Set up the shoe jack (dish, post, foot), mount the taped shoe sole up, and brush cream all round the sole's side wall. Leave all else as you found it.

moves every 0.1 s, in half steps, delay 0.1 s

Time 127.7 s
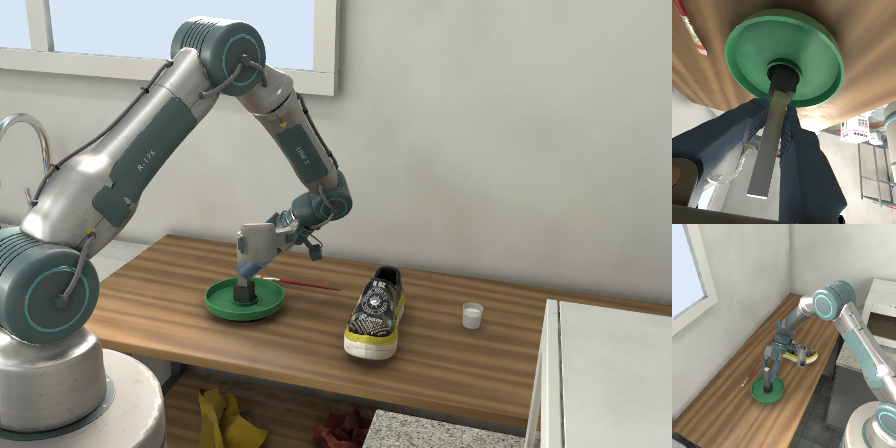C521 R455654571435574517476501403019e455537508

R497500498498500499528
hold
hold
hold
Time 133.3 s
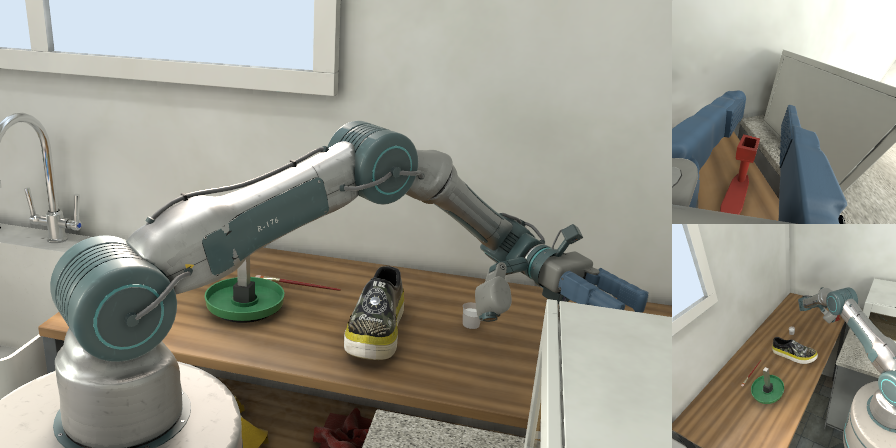C521 R611625487550506414414500450048e511572496

R494510506
R495528511
R497552517500498500500
R499564513
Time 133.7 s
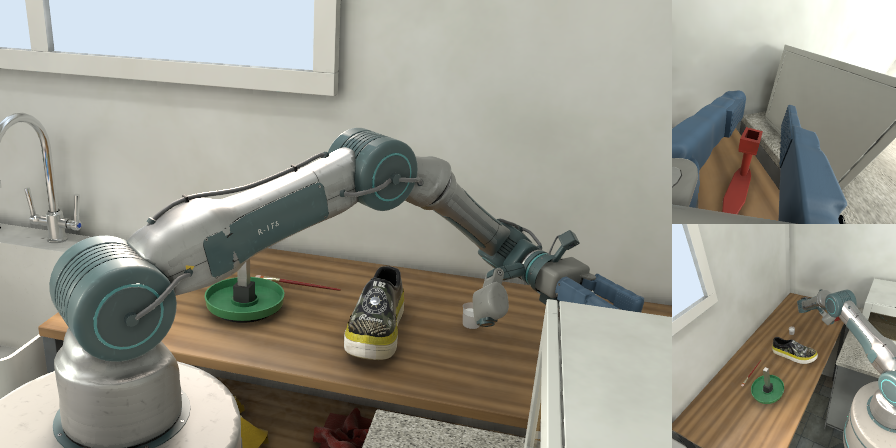C521 R611630489550507414414500450048e511575497

R503554502
R507532488
R506512487
R499502494
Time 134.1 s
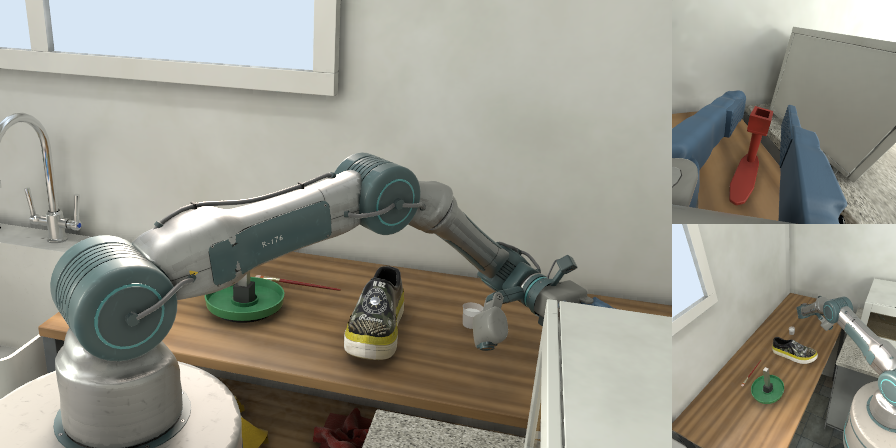C521 R612640489551506414414500449048e513585499

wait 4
R497496498
hold
hold
R501498498502502501500
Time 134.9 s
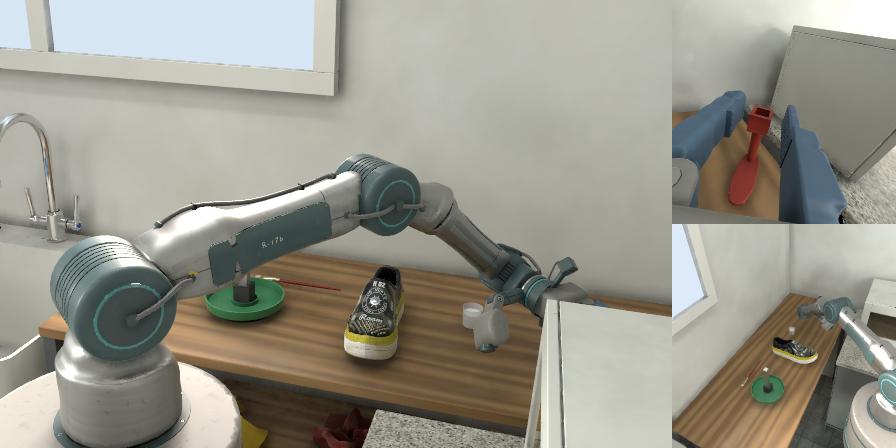C521 R612641489551507414414500449048e513585498

R507502497502504501500
R511510490
R512516481
R511518476
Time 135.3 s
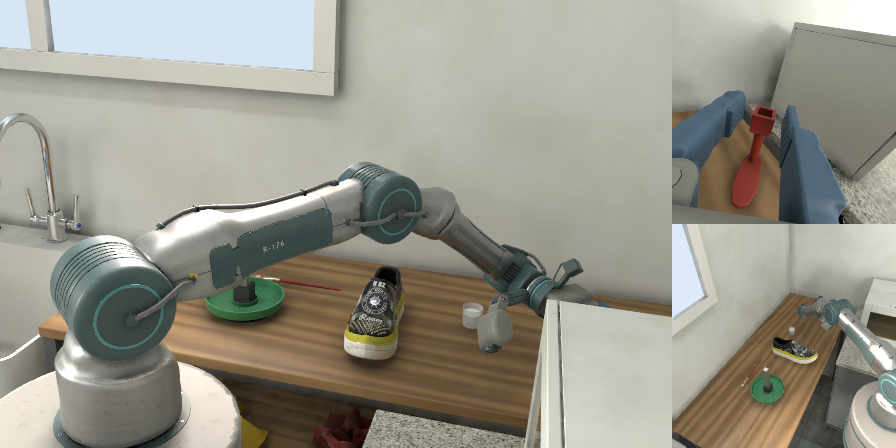C521 R614642488549508413413500451048e514589498

R511518476
R512520477500500500500
R512516481
R509510486
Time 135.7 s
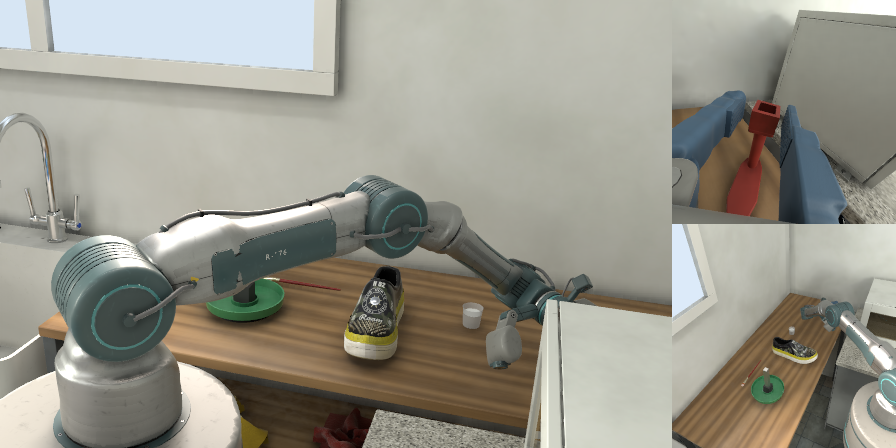C521 R617647484549507413413500451048e517594495

R505506492
R502500494
R498498496
hold
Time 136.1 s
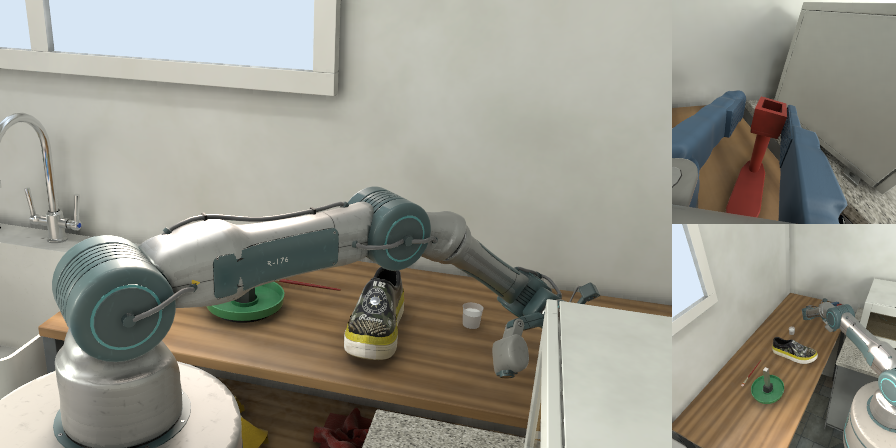C521 R620649482549507413413500451048e518597494

hold
R496496500500500500460
R496496500500500500460
R496496500500500500460
R497496498500500500468
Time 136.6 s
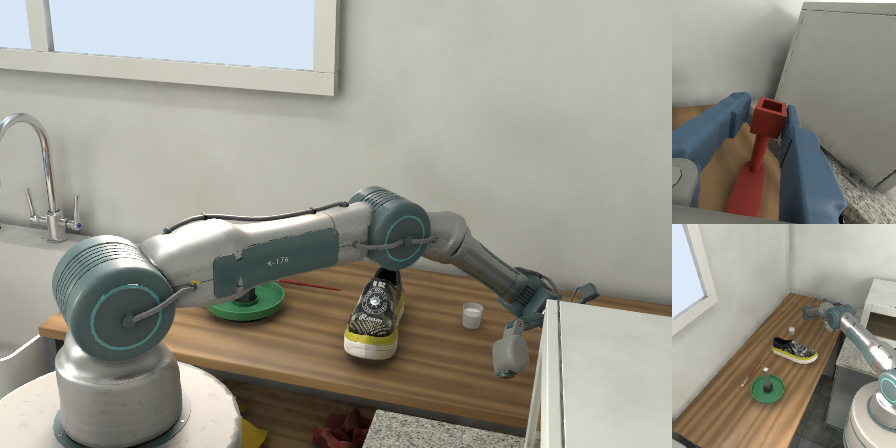C521 R620649482549507413413500451032e518597494

hold
hold
R497494498
R497490498
R494480498
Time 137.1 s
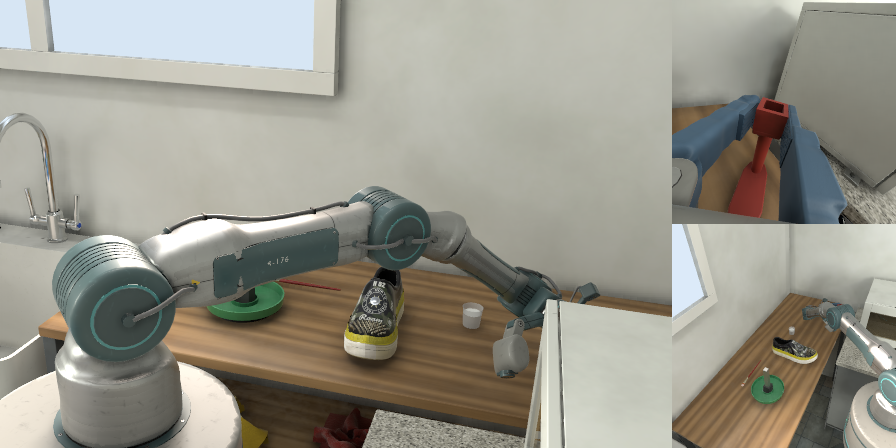C521 R620649482549508413413500451031e518597494

R489468498
R480458494
R466454490
R449452487
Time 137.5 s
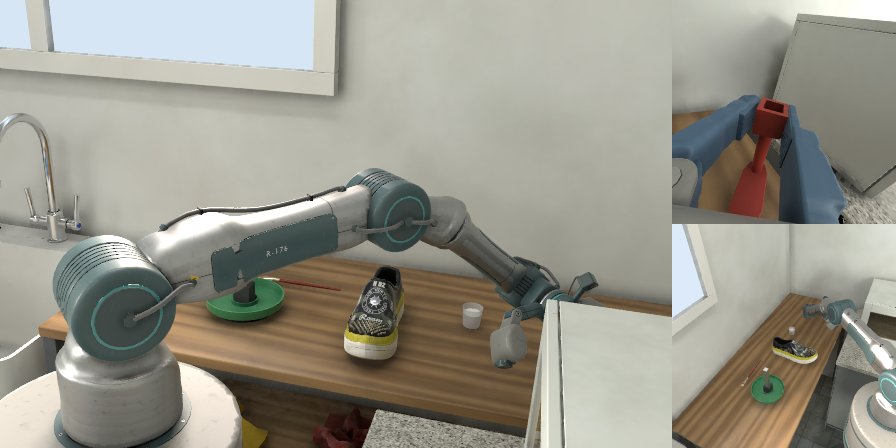C521 R617643481550507413413499450031e517589494

R432456483
R435464483
R451474488
R469484492
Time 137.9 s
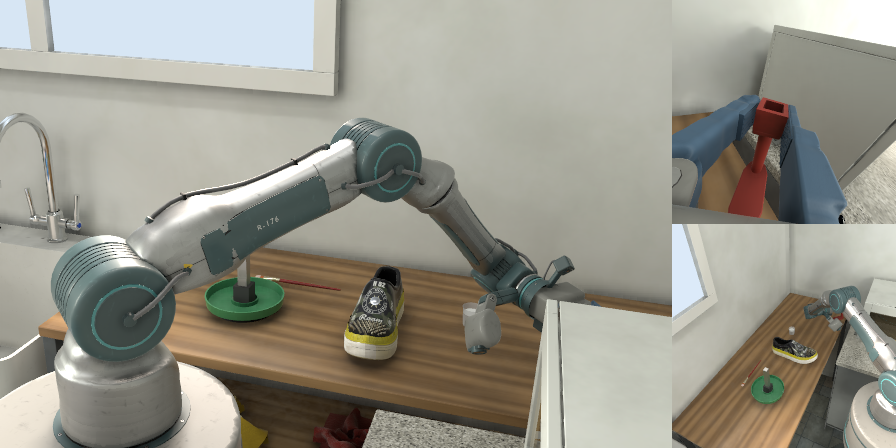C521 R605635478550507414414500450031e512570494

hold
hold
hold
hold
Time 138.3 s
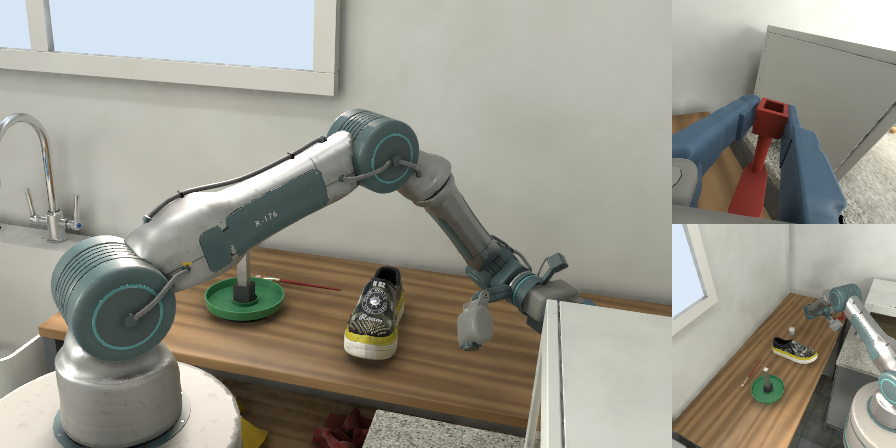C521 R603634477549508413413499451031e511567494

hold
B497506500
B492515500
B487526500
B482535500
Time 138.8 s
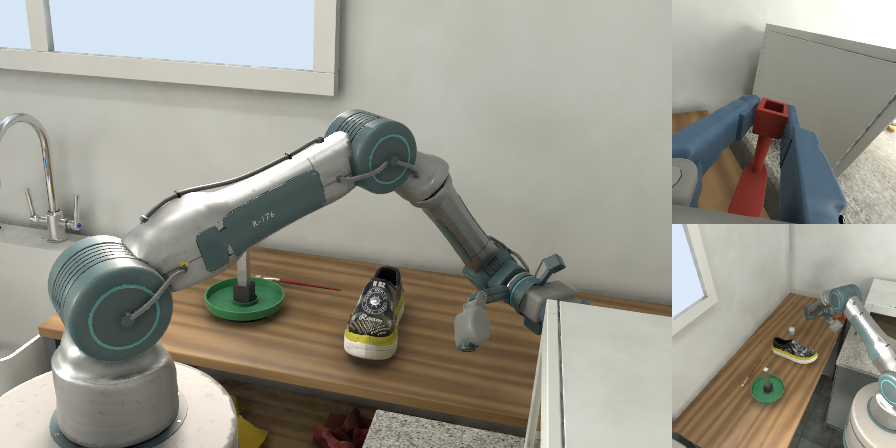C521 R600635477549508413413499451031e508567493

B477543500
B474550501
B472555501
B471557500
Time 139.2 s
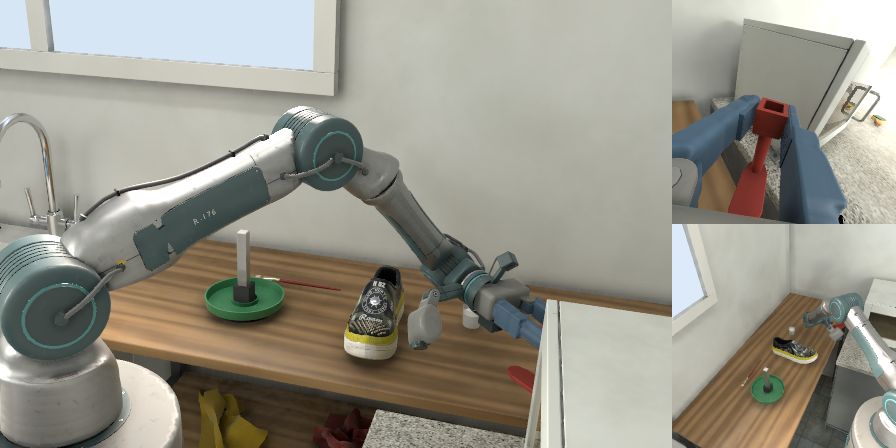C521 R579634477549508413413500451031e487566493

B471557500
B471556501
B473552501
B476546500
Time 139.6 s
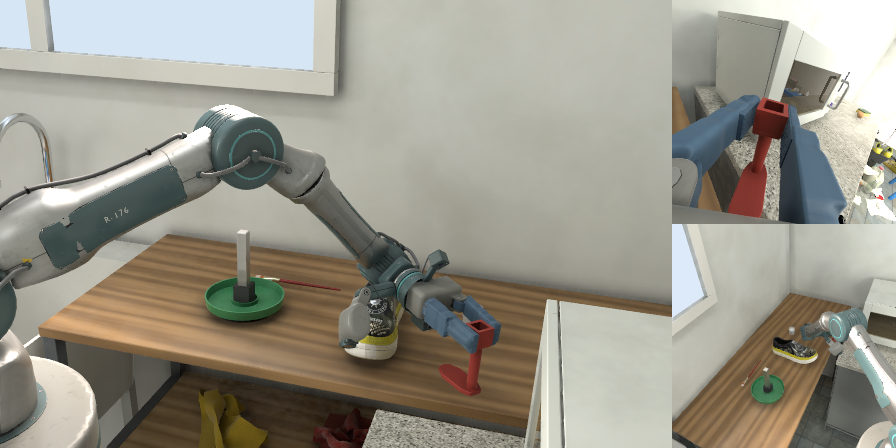C521 R551634477549507413413499450031e459567493

B480539500
B485530501
B490520501
B495509500
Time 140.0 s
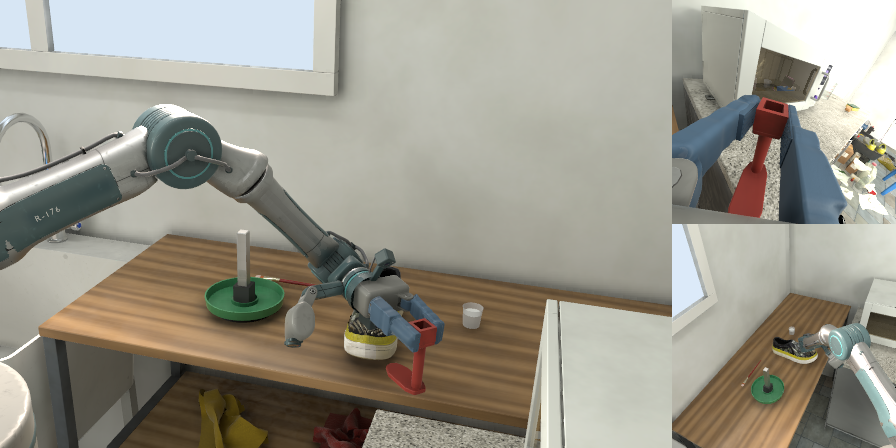C521 R530634477550507414413500450031e438567493

hold
hold
hold
hold
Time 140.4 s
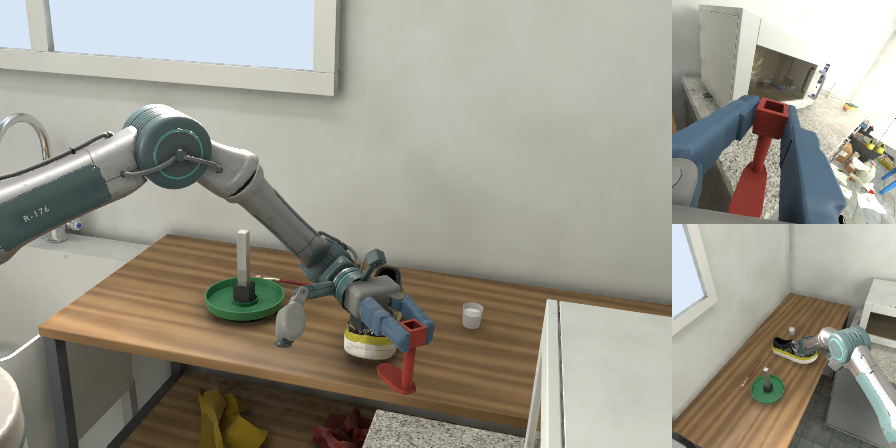C521 R529635477549508413413499450031e437567493

hold
hold
hold
R487492513502496501500
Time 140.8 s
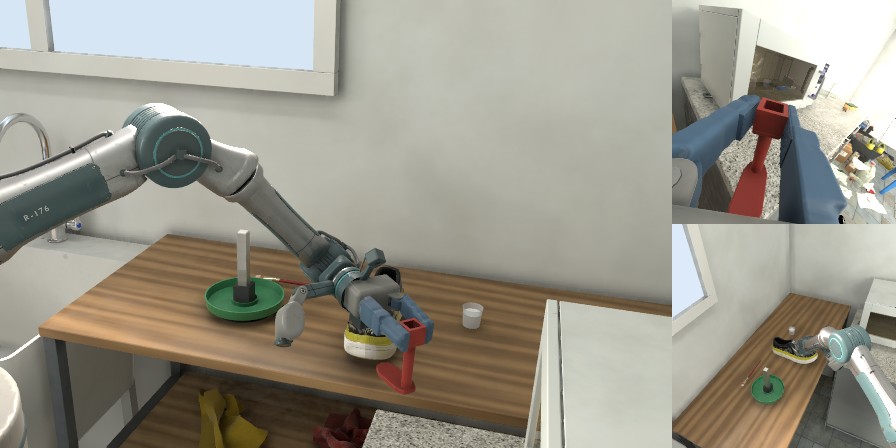C521 R529634477550508413413500450031e437567493

R474486531504490505500
R456482555515482510500
R445480572530476512500
R442482572545474512500
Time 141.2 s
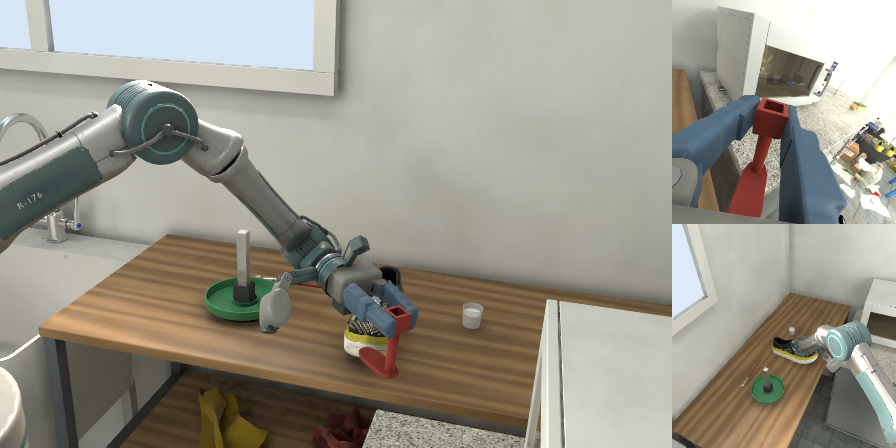C521 R523632486558516420419499441031e432559495

R450486563556476512500
R459490557562482511500
R463490555565486510500
R463492555566488508500
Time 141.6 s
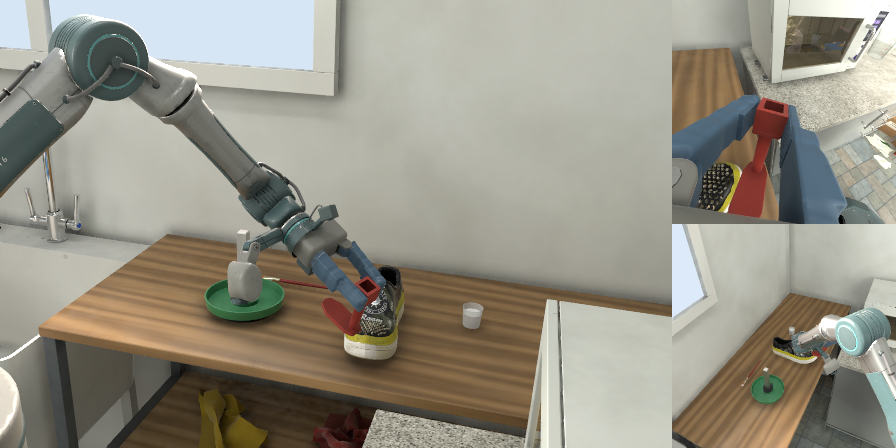C521 R512630500567550445429519432031e417536491

R461490554567490510500
R461488554567492510500
R461488554567494510500
R460488555567496510500
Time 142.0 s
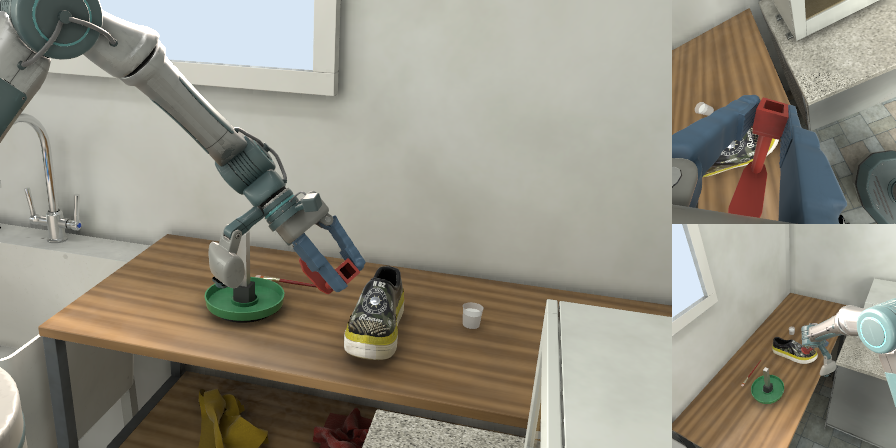C521 R504629512565573480432546443031e406522480

R461486558567498510500
R461486558566498511500
R459488557567498514500
R459488557567500514500
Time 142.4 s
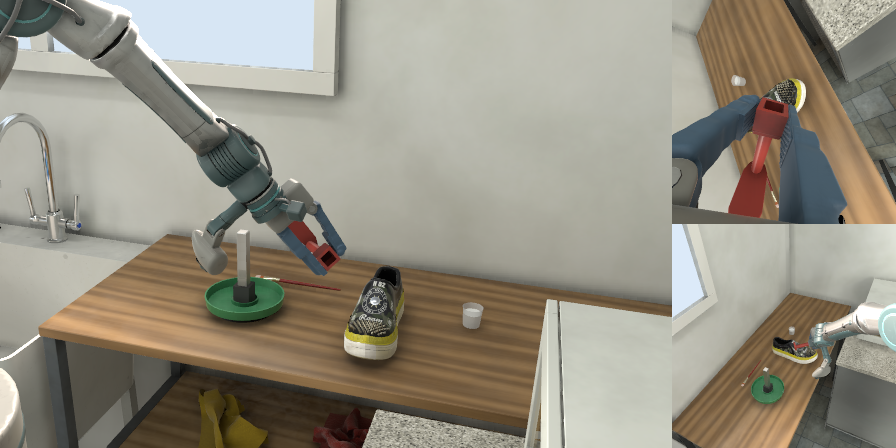C521 R495627524559579519428561468031e399514471

R459486557567502514500
R455488559566502516500
R453490560565502517500
R455488559564502519500
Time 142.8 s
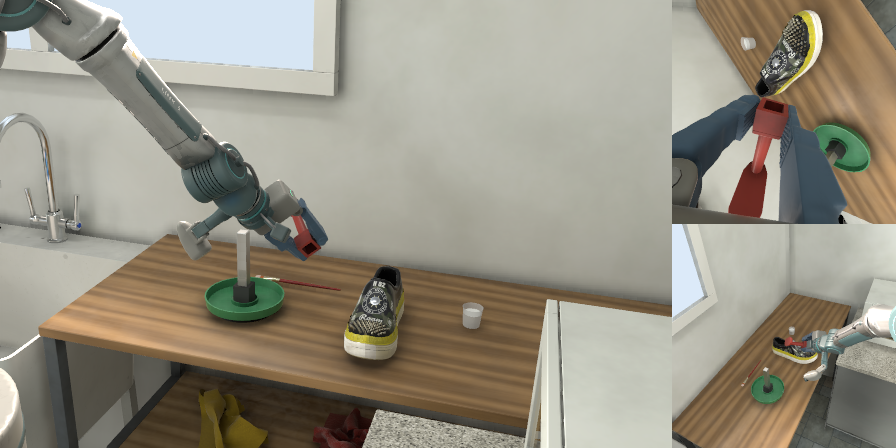C521 R486624537550568554420560499031e398512466

R458488559565502520500
R458488559565502520500
R455488559564500522500
R454486558564500522500
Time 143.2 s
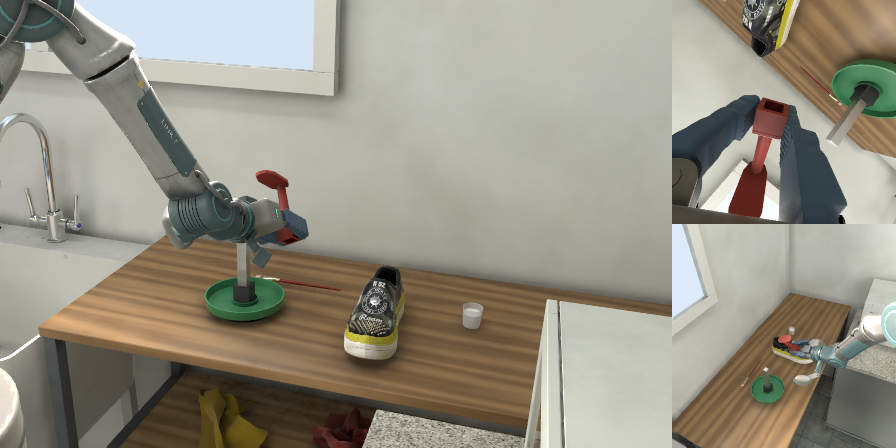C521 R476623550542543580412541525031e403515469

R453486560564500519500
R446488567562496518500
R440490576559492516500
R438494575546488510500
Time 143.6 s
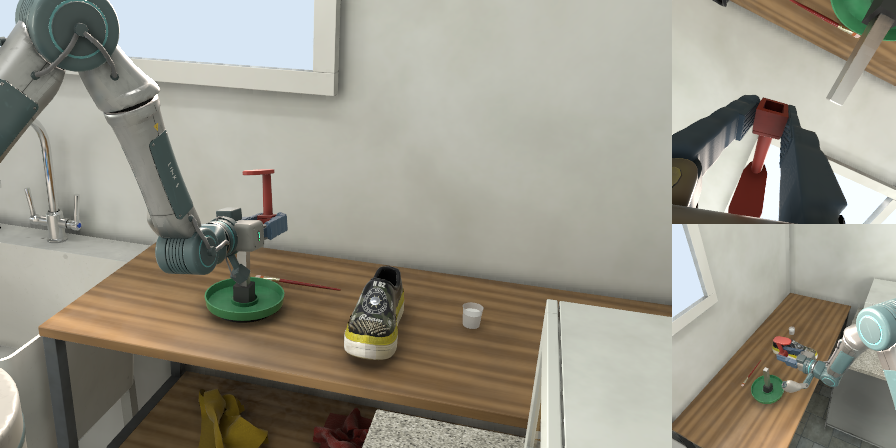C521 R465620564536509593407511535031e412525480

R441500567530488505500
R456508548516490501500
R469516530506492502500
R484518514
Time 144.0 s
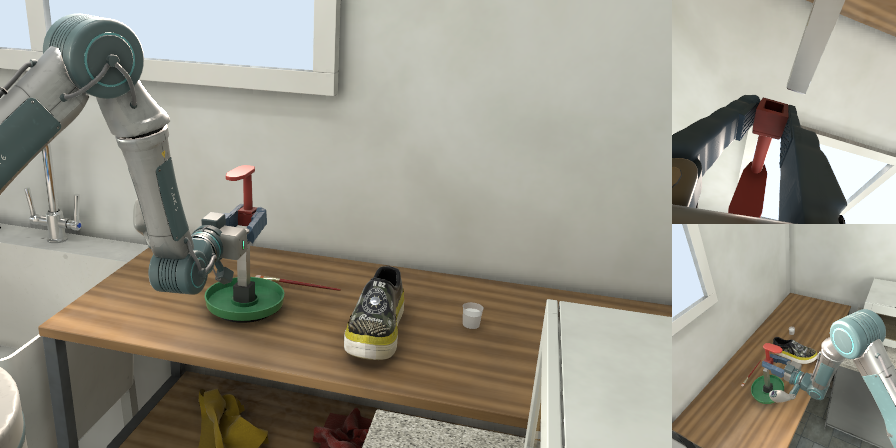C521 R454622577529492595404501529031e414536494

R493512503
R498506499
R498500499
hold
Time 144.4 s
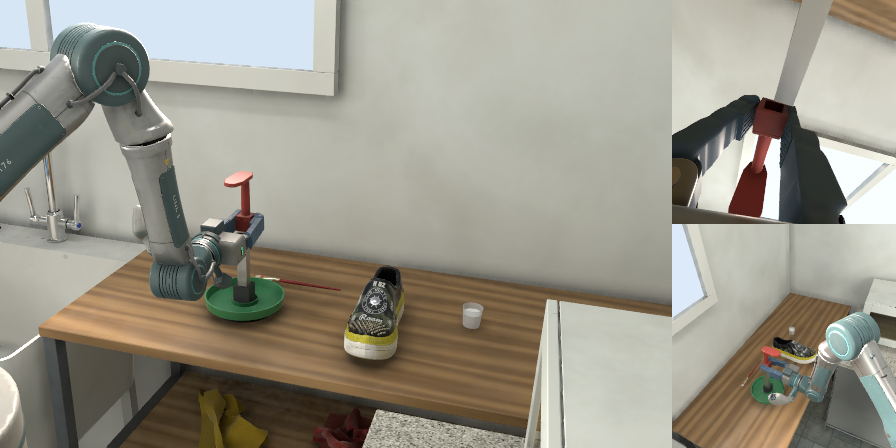C521 R453625578528492596404500528031e415540496

hold
R496498500498498499500
R492500502498496499500
R488502504500496500500
R488502504499496502500
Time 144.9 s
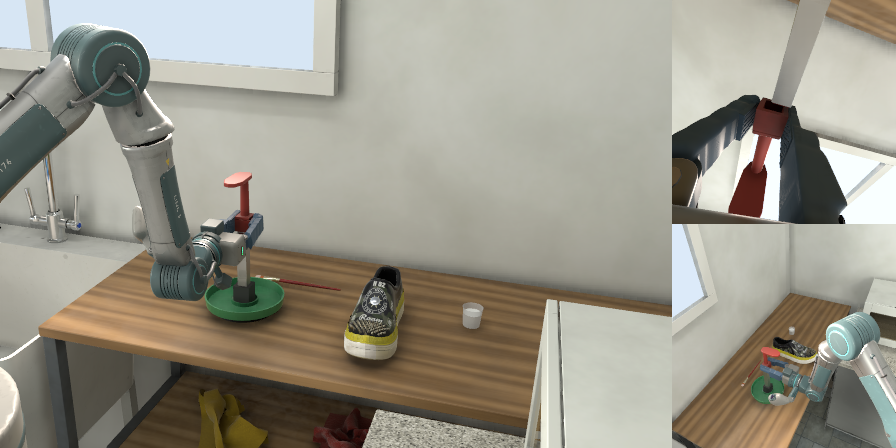C521 R452626579526493596403500526031e416540496

R491504504500496500500
R493504500
R497508498
R497508498
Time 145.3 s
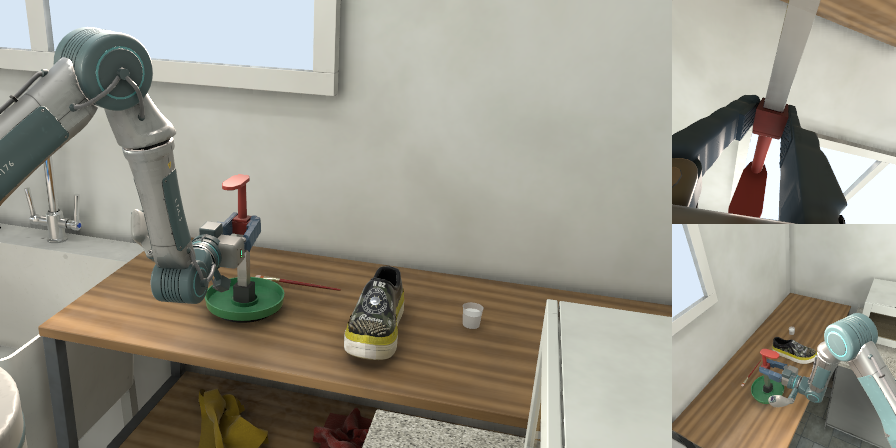C521 R451627579524493597403500524031e416541497

R498508499
R497506501
R496506500
R497506498
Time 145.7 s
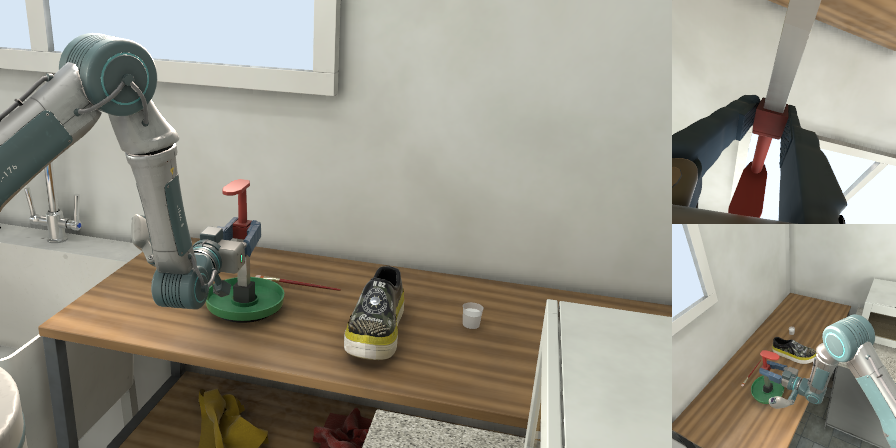C521 R451630579524493597403500524031e417543498

R497508498
R498508499
R498508499
R497508498
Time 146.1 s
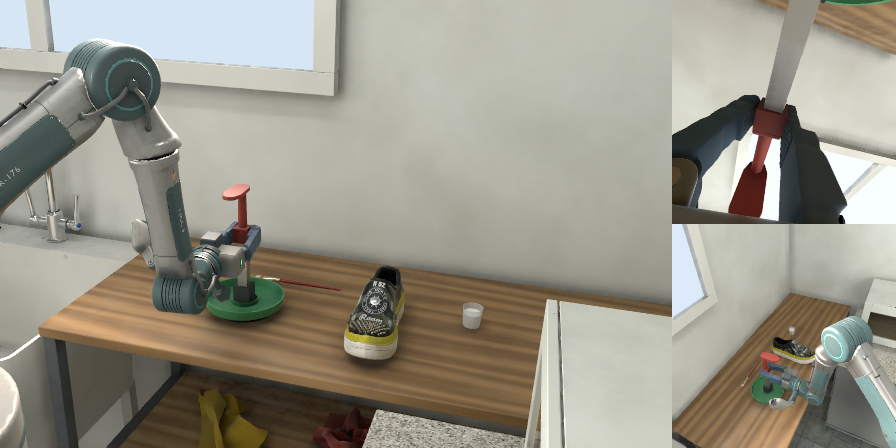C521 R451632579524493597403500524031e418545499

hold
R496500500
R496500500497500501500
hold
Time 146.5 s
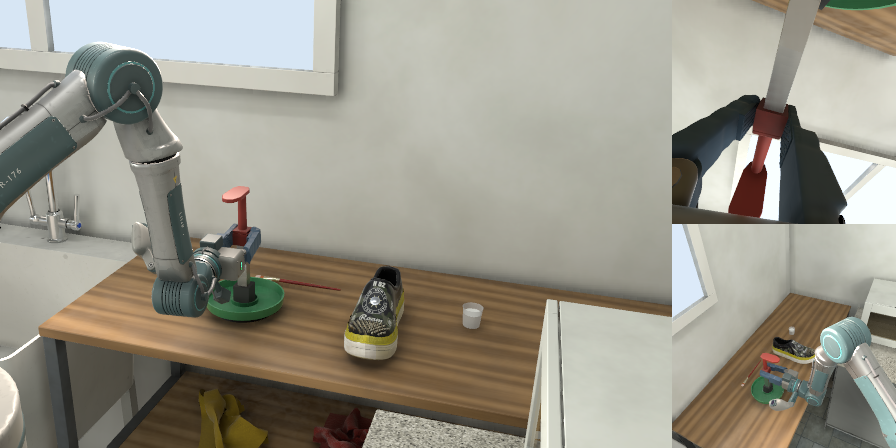C521 R451633579524493597403500524031e419546500

hold
R498496499500500500500
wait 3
R496498500500500500540
R496498500501500498540
R498498499500500500540
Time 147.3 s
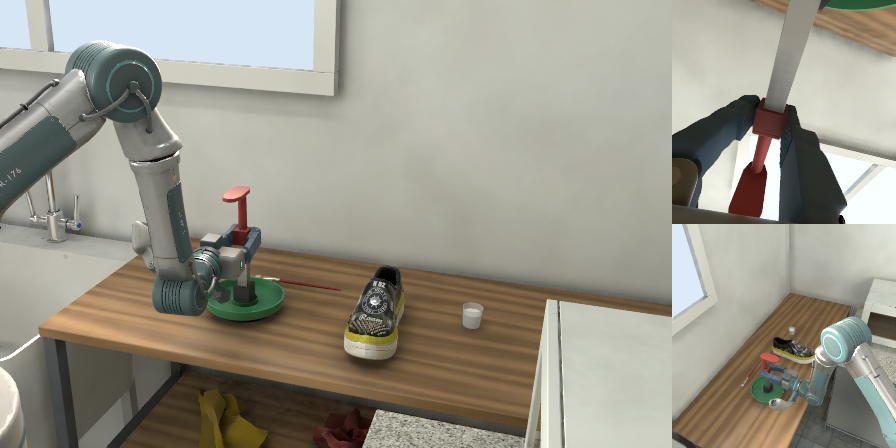C521 R451633579524493597403500524031e419546499

R498496499500500500540
R497496498500500500521
hold
hold
